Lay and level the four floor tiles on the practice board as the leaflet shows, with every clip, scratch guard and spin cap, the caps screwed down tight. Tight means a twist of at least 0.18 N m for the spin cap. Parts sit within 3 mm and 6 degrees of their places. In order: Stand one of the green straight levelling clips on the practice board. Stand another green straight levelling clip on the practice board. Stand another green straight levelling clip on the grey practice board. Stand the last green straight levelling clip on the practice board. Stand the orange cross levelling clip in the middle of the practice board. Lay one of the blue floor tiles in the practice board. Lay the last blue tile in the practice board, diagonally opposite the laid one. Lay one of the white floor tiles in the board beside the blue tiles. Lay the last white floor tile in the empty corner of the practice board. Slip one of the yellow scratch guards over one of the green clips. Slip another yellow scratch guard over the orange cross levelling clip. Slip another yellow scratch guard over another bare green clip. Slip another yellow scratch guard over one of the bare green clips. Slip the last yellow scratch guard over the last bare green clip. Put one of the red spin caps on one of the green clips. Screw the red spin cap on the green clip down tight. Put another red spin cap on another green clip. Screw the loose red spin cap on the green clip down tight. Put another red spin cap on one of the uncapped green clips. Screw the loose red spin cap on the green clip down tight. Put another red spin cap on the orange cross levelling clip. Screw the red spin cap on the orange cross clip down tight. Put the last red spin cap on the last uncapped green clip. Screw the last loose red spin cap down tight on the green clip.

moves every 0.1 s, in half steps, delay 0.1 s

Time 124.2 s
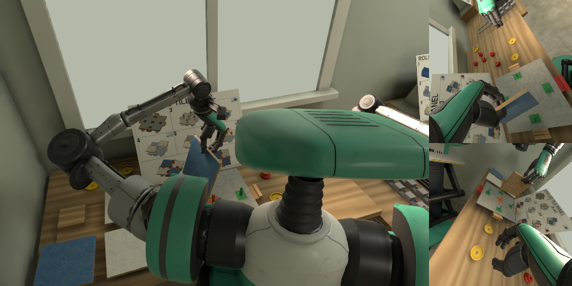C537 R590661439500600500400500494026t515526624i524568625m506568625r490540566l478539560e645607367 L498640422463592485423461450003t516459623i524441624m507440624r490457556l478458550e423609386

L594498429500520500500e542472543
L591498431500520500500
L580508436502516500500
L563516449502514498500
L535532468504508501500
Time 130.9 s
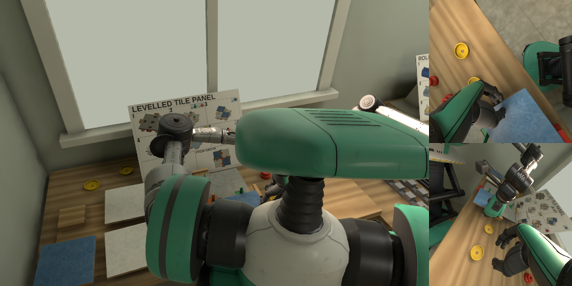C537 R590662439500600500400500494026t515526624i524568625m506568625r490540566l478539560e645607367 L537686412431568476438426474006t515457621i523435625m507436626r490457556l478458550e473618414

L500498500500500500500
Lt501493499m499513493
L500500500
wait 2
Lt501497499i500507498m499507497
Lt500500499i500501500m500501500
Lt500501500i500499500m500499500
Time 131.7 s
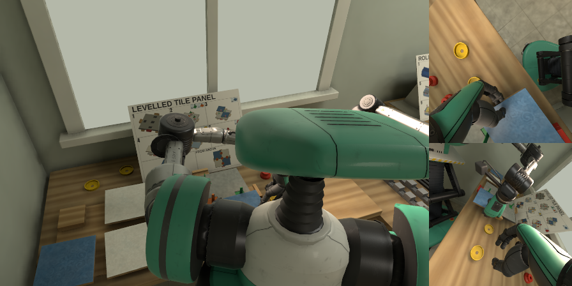C537 R590662439500600500400500494026t515526624i524568625m506568625r490540566l478539560e645607367 L537686412430567475439426474007t515457622i523435625m507436627r490457556l478458550e474618414

Lt500502500i499499499m500499499
Lt500503501i499499499m500498499
Lt500504501i500499500m500498499
Lt500514502i500494500m500495499r500502504l500502503
Lt500517502i501493500m499496499l500501503
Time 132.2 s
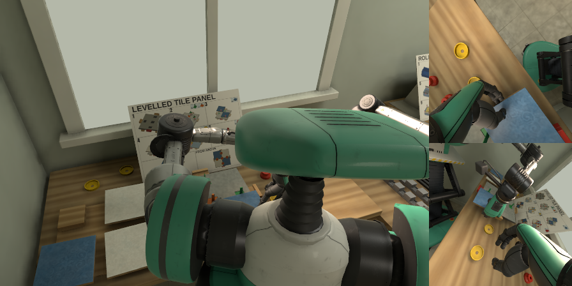C537 R590661439500600500400500494026t515526624i524568625m506568625r490540566l478539560e645607367 L537686412430568475438426474014t515460622i523431625m507431626r490457556l478458550e473618414

Lt500513502i501496500m499498499r500502507l501502506
Li501501500m499501500r500500504l500501504
Li500504500m500502500r500500504
Li500505500r500500502l500500502
L506498501501500496500i500503500r500500502
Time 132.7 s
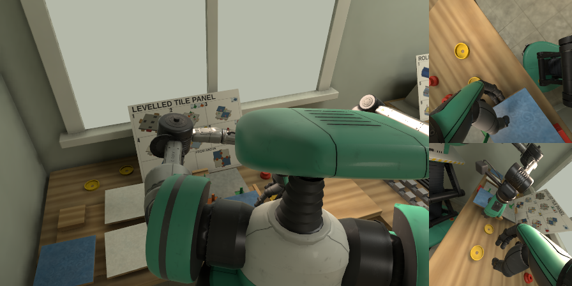C537 R590661439500600500400500494026t515526624i524568625m506568625r490540566l478539560e645607367 L537686412431568476438426474032t515476625i524428625m506430626r490459563l478460557e473618414

L519498506502502492500r500500502l501500502
L525482507
L518452504r500501501
L508432502l500500501
L500430500
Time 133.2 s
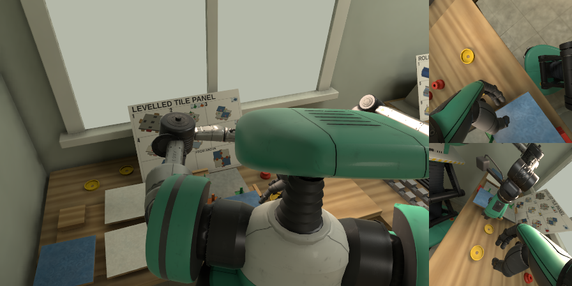C537 R590662439500600500400500494026t515526624i524568625m506568625r490540566l478539560e645607367 L542679413433570477435429474030t515476625i524430625m506430626r490459566l479461559e475615414

L498448498
L500474498
hold
hold
hold
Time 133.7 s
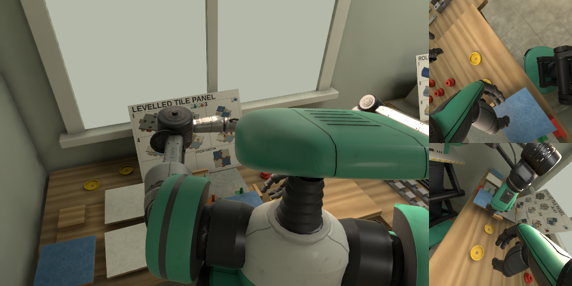C537 R590662439500600500400500494026t515526624i524568625m506568625r490540566l478539560e645607367 L542671413433570477435429474030t515476625i524430625m506430626r490460566l478461559e474612414

B500500503
B499499511
B498498522
B497497534
B497496545
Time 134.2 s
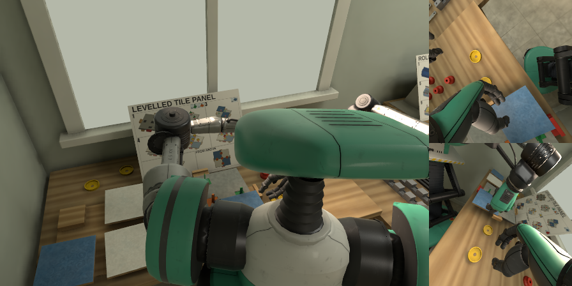C537 R585662440500600500401500490026t515526624i524568625m506568625r490540566l478539560e642607373 L538671413434570474436429471030t515476625i524430625m506430626r490460566l478461559e469612410

B496496555
B495495564
B495494571
B495493577
B494493580
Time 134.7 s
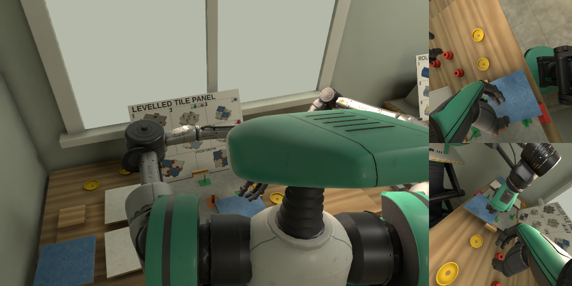C537 R559661446500600500405500468026t515526624i524568625m506568625r490540566l478539560e629607394 L519671409441570460444429457030t515476625i524430625m506430626r490460566l478461559e452612390

B494493581
B494494580
B494494577
B494494573
B495494567
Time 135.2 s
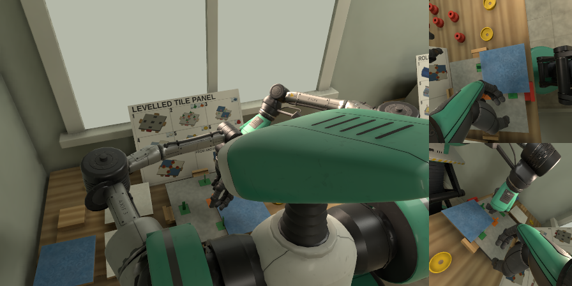C537 R525662445500600500418500442026t515526624i524568625m506568625r490540566l478539560e607607415 L497671398455570445458429443030t515476625i524430625m506430626r490460566l478461560e439612360

B496495559
B496496549
B497497539
B498498527
B499499515
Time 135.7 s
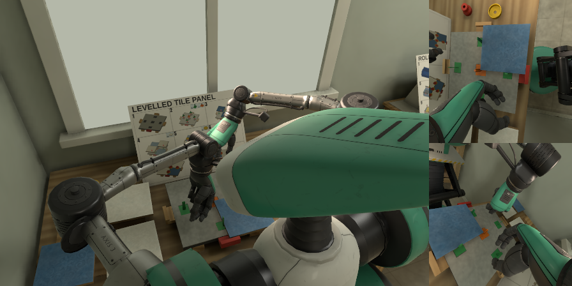C537 R504661439500600500430500428026t515526624i524568625m506568625r490540566l478539560e592607424 L486671388466570437470429437030t515476625i524430625m506430626r490460566l478461560e435612342

hold
hold
hold
R515500509 L476500499500494500500t500505500i500495500m500496500
R531498518 L445502497502488498500
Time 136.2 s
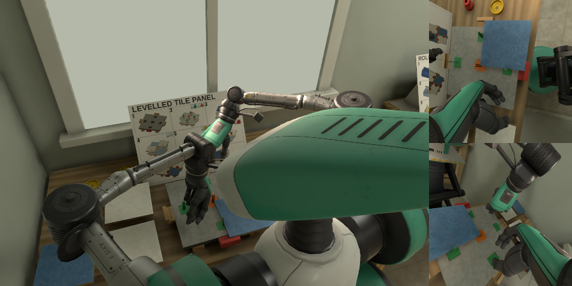C537 R502662438500600500432500427026t515526624i524568625m506568625r490540566l478539560e592607424 L485671387468570437471429436030t515476625i524430625m506430626r490460566l478461560e435612340

R549498530 L417502496502482498500m500496500
R558498536 L401502495502480498500
R554500535 L393504495502476498500
R542500527 L393504495502476498500e468500445
R522500513 L391504495502476498500e474498448
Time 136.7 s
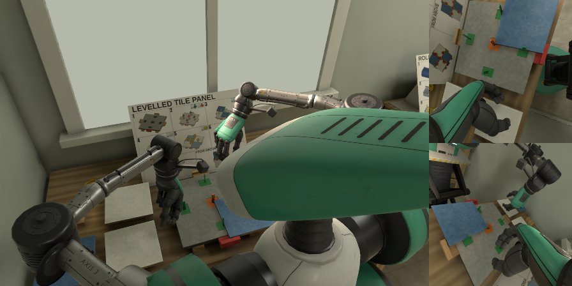C537 R515661447500600500432500427026t515526624i524568625m506568625r490540566l478539560e600608423 L462672386481572433482431430040t515480625i524426625m506425626r490460566l478461560e425614326

L391502495502476498500e479500453
L391502495504476501500
R500500500 L391504495504478501500
L391504495502478500500
L393504495502476500500
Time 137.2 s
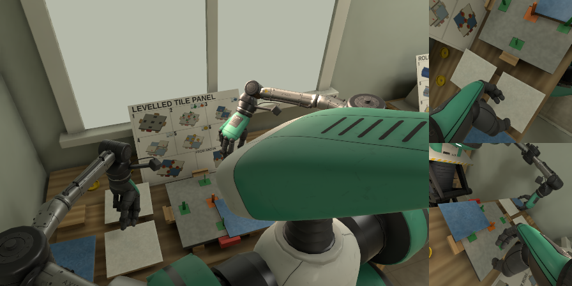C537 R517661448500600500432500427026t515526624i524568625m506568625r490540566l478539560e600608423 L433673384496574433497433426040t515480625i524426625m506425626r490460566l478461560e421615316

L393502493504476501500
L393502493504476501500e497498493
L391504493504476501500
L397504494504478501500
L413502495504482501500
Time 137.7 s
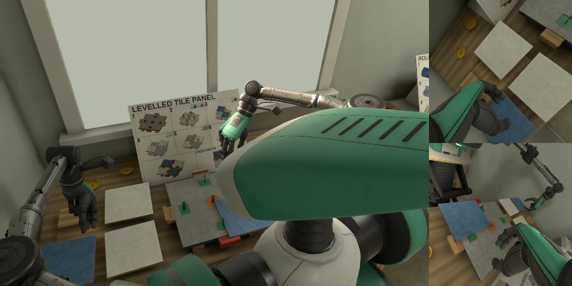C537 R517661448500600500432500427026t515526624i524568625m506568625r490540566l478539560e600608423 L406674383511576436513435426040t515480625i524426625m506425626r490460566l478461560e420616315

L433502497502486500500
L464502499
hold
hold
hold
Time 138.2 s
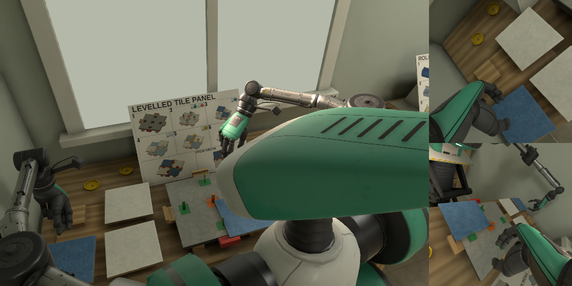C537 R517661448500600500432500427026t515526624i524568625m506568625r490540566l478539560e600608423 L394675382517576438519435426040t515480625i524426625m506425626r490460566l478461560e421617317

hold
L500498500
R498498500
L500496498
hold
hold
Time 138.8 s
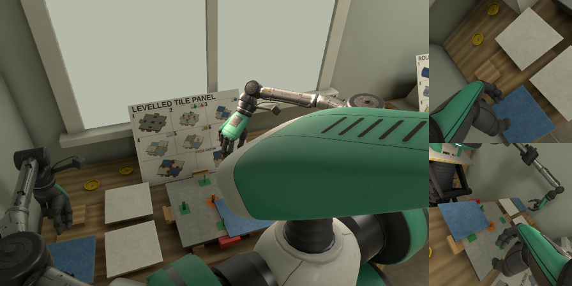C537 R516661448500600500432500427026t515526624i524568625m506568625r490540566l478539560e600608423 L394674382517576438520436426040t515480625i524426625m506425626r490460566l478461560e421617317

L500500500
R500500500
L500512502
L498534502
L495552503
L495560503
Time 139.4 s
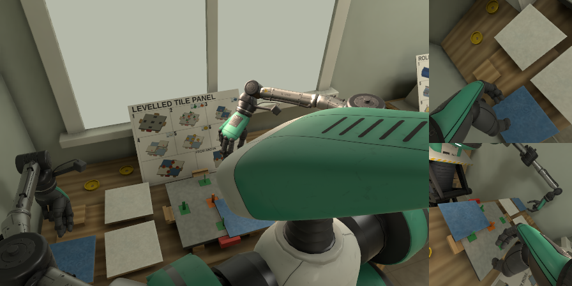C537 R516661448500600500432500427026t515526624i524568625m506568625r490540566l478539560e600608423 L394681382517576438520435426040t515480625i524426625m506425626r490460566l478461560e421619318

L497554504
L500546500e504512503
L503532496
L502516492
L502506488
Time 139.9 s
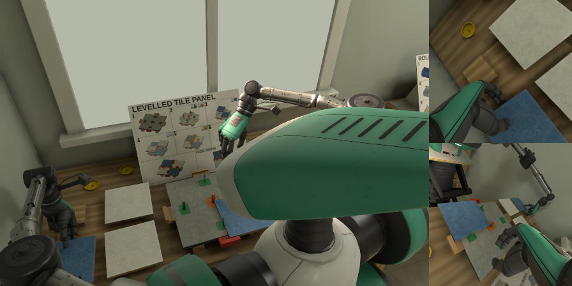C537 R516661448500600500432500427026t515526624i524568625m506568625r490540566l478539560e600608423 L393691382517576438519435426040t515480625i524426625m506425626r490460566l478461560e422623319

L503500486
L502498488
hold
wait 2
Lt500493500i500505500m500506500
L500500500
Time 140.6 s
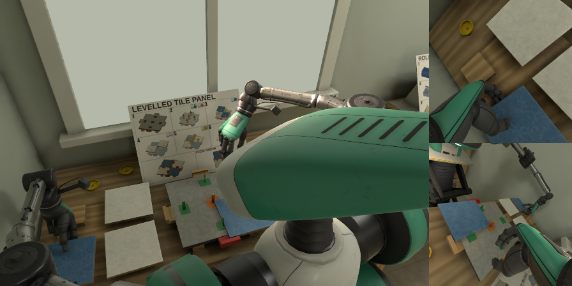C537 R516661448500600500432500427026t515526624i524568625m506568625r490540566l478539560e600608423 L394691380517576438520436426040t515480625i524426625m506426626r490460566l478461560e421623316

Lt500493500i500505500m500506500
Lt500494500i500505500m500506500
Lt500495500i500505500m500506500
Lt500495500i500503500m500506500
Lt500495500i500500499m500500499
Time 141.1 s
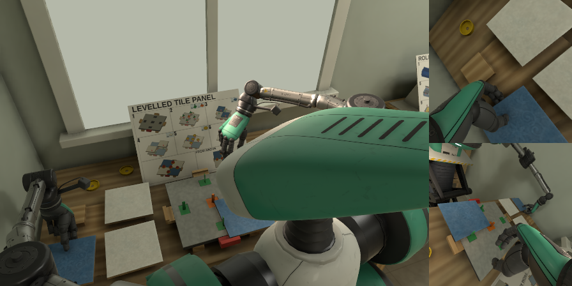C537 R516661448500600500432500427026t515526624i524568625m506568625r490540566l478539560e600608423 L394691380517576438520436426021t515470625i524433626m506435626r490460566l478461560e421623316

Lt500495500i500499500m500499499
Lt501494498i499504499m500505498
Lt502484494i499512498m499513496r500500498l501500498
Lt503474488i498518495m499518493r500500497
Lt503471487i498517494m499518492l501500497
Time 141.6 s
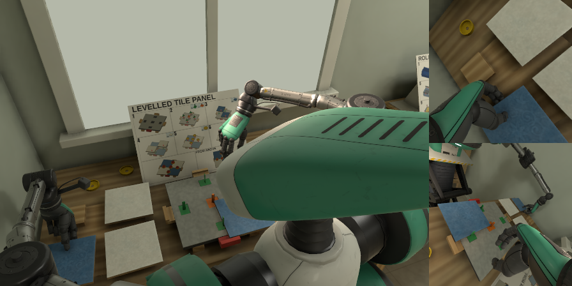C537 R516661448500600500432500427026t515526624i524568625m506568625r490540566l478539560e600608423 L394691380517576438520435426014t515465624i524435625m506437625r490460565l479461559e421623317

Lr500500497
Li498514495r500500497l500500498
Lt504471487m499515493r500500497l500500498
Lr500500497l500500498
hold
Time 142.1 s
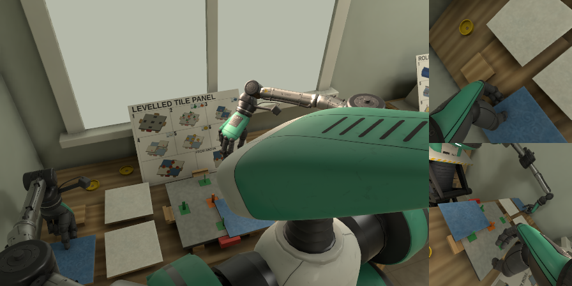C537 R516661448500600500432500427026t515526624i524568625m506568625r490540566l478539560e600608423 L394691380517576437520435427012t515465624i524437625m507439625r490460560l479460555e421623317

Lr500499497l500499498
hold
hold
L500496498r500499499l500499498
L500486498
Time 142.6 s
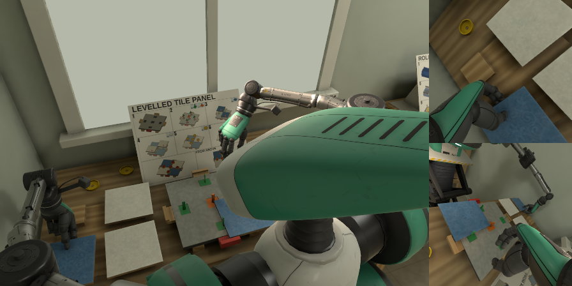C537 R516661448500600500432500427026t515526624i524568625m506568625r490540566l478539560e600608423 L394691380517576437520435427011t515465624i524437625m507439625r490459557l478459552e421622317

L501472496
L502460492r499499499
L502452488
L504450482t503475488i498513496m498516492r499499499
L507450477504500501500
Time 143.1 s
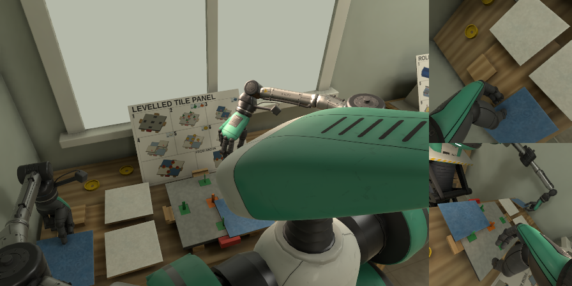C537 R516661448500600500432500427026t515526624i524568625m506568625r490540566l478539560e600608423 L395681378516576438520435426004t516460622i524440624m507441625r490458556l478459551e419619312

L507450473508500502500
L508450469512500502500
L509454465515500505500
L510458461519500506500t503474488m500514494r500499500
L511462457524498505500
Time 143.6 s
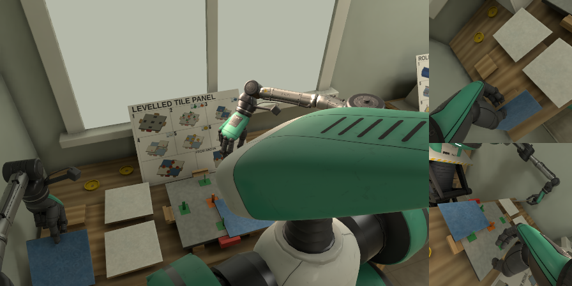C537 R516661448500600500432500427026t515526624i524568625m506568625r490540566l478539560e600608423 L397670369513584447522445419003t515461623i523442624m505443624r490457556l478459551e417616295

L513466456524498505500
L513472456524500505500
L510472469518500504500
L505470487508500502500t501472486m499511494
L500462500
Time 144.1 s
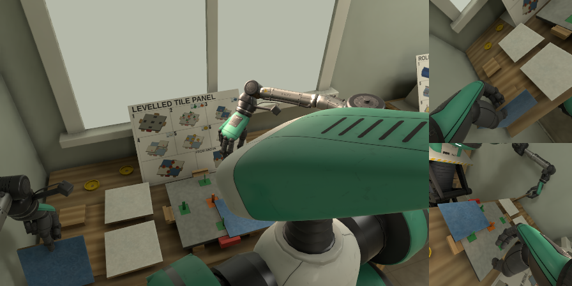C537 R516661447500600500432500427026t515526624i524568625m506568625r490540566l478539560e600608423 L399663361510592463524462411003t516461623i523442624m506444624r490457556l478459551e419616276

L499450506
L498436508e497480516
L500422508e498478520
L501420506e496476520
L501426506
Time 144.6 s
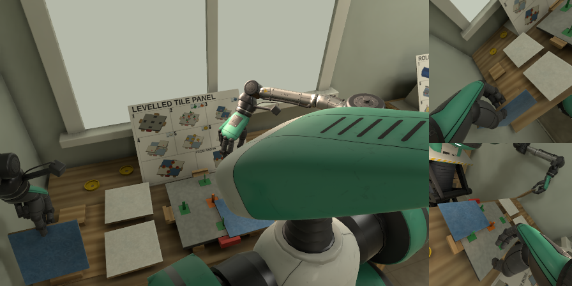C537 R516661448500600500432500427026t515526624i524568625m506568625r490540566l478539560e600608423 L399647363510592463524461411003t516461623i523442624m505444624r490457556l478459551e418611280

L499444504
L499470504
L500492500
hold
Lt500472486m500511495
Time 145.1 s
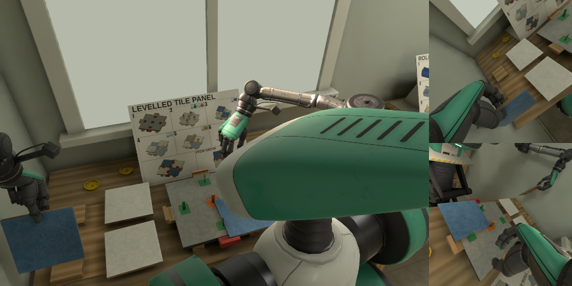C537 R516661448500600500432500427026t515526624i524568625m506568625r490540566l478539560e600608423 L398640364510592462524461411003t516461623i523442624m505444624r490457556l478459551e418609282

hold
hold
hold
L502498498
hold
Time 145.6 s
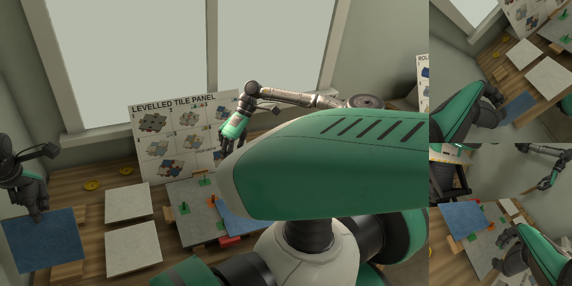C537 R516661448500600500432500427026t515526624i524568625m506568625r490540566l478539560e600608423 L398640363510592462524461411003t515461623i523442624m505443624r490457556l478459551e418609282

hold
hold
L516496513500490500500
L533496529500480500500
L550496545500472502500
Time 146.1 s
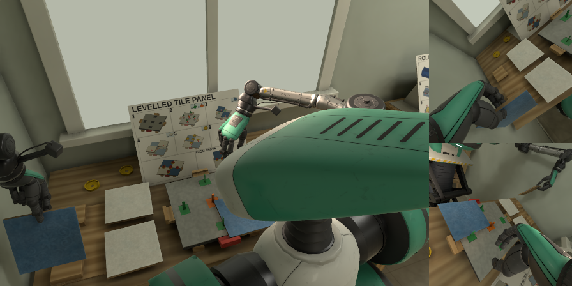C537 R516661448500600500432500427026t515526624i524568625m506568625r490540566l478539560e600608423 L401640366513592463530461413003t515461623i523442624m505443624r490457556l478459551e418609284

L559496553498466502500
L564496556498462502500
L564496558500462500500
L564496558500462500500e502482551
L562498555500462500500e506480554
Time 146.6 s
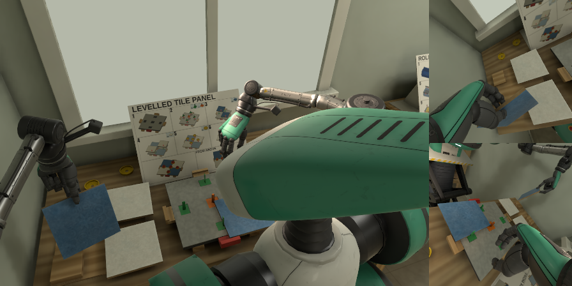C537 R516661448500600500432500427026t515526624i524568625m506568625r490540566l478539560e600608423 L418640381523592468557461428003t515461623i523442624m505443624r490457556l478459551e418606296

L564496556500460502500e511482559
L564498556500460500500e514482564
L564496558500462500500
L564496556498462500500t499472486
L565498554498460500500
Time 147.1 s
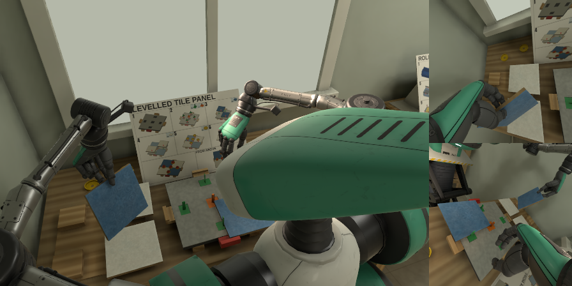C537 R516661448500600500432500427026t515526624i524568625m506568625r490540566l478539560e600608423 L435640396532592477579461452003t515461623i523442624m505443624r490457556l478459551e421602313

L565496554500460500500
L564496556500462500500e537484573
L564496556498462500500e541484569
L565496554498462500500e547484571
L565498554500462500500
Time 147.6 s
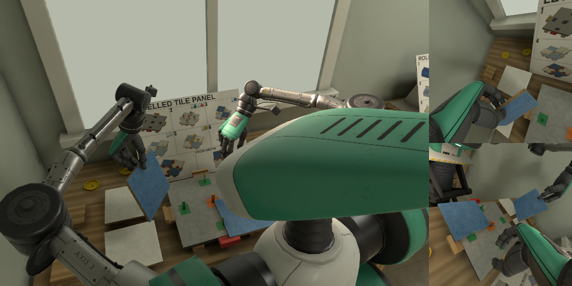C537 R516662448500600500432500427026t515526624i524568625m506568625r490540566l478539560e600608423 L452640411538592488591461484003t514461623i523443624m505443624r490457556l478459551e431598332

L565496554500462498500
L565498554500460498500
L565496554500460500500
L563498551498462500500
L556506546498468498500
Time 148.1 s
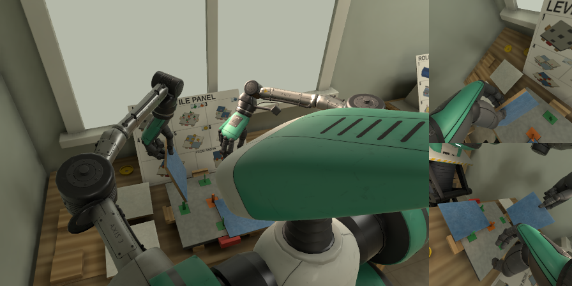C537 R516661448500600500432500427026t515526624i524568625m506568625r490540566l478539560e600608423 L468640426539592501591461517003t514461623i523443624m505443624r490457556l478459551e448598349

L546518538498476498500
L526532524496486499500e541512529
L510540512494494499500e524514515
L501526504
hold
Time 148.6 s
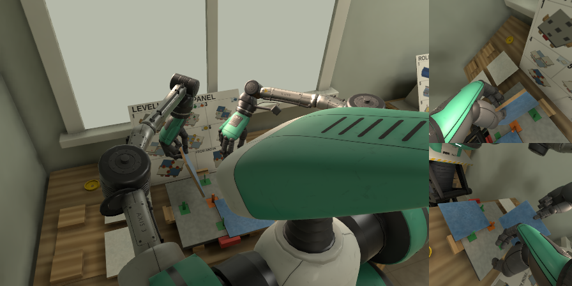C537 R516662448500600500432500427026t515526624i524568625m506568625r490540566l478539560e600608423 L475648433540592502587461529003t514461623i523443624m505443624r490457556l478459551e458602356

hold
hold
hold
L500496498
L498496498
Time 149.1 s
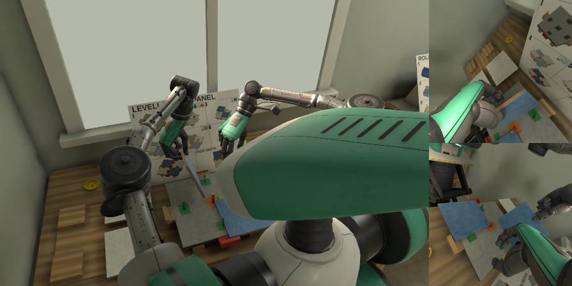C537 R516661448500600500432500427026t515526624i524568625m506568625r490540566l478539560e600608423 L475648433540592502588461529003t513461623i523443624m505443624r490457556l478459551e457601356

L498496498500500498500
hold
hold
L510508502500496500500
L518518504500494498500
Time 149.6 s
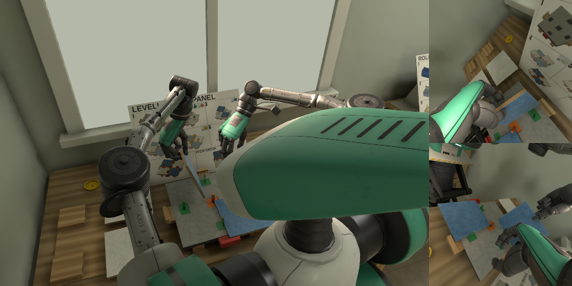C537 R516661448500600500432500427026t515526624i524568625m506568625r490540566l478539560e600608423 L475649433540591503587461530003t513461623i523443624m505443624r490457556l478459551e457602357

L518520504
L512514502
L506506501
L502502500
L499498504
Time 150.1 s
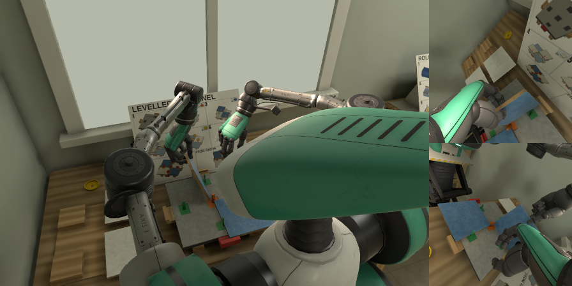C537 R516661448500600500432500427026t515526624i524568625m506568625r490540566l478539560e600608423 L478653434541591504586460531003t513461623i523443624m505443624r490457556l478459551e459604358

L499496506
L499496506502500500500
L501498504
L502498500504500501500
L505500495506500501500
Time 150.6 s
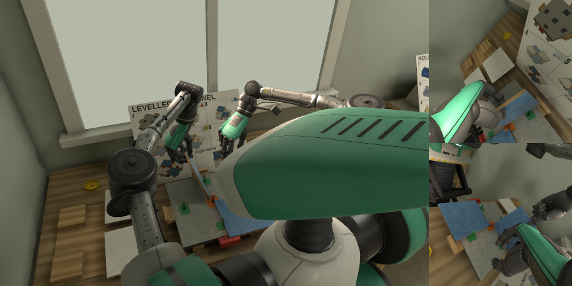C537 R516661448500600500432500427026t515526624i524568625m506568625r490540566l478539560e600608423 L478653435540591505586460530003t513461623i523443624m505443624r490457556l478459551e460604358

L507500493506500501500
L509500494506500501500
L507500493
L505500493504500501500
L503500495
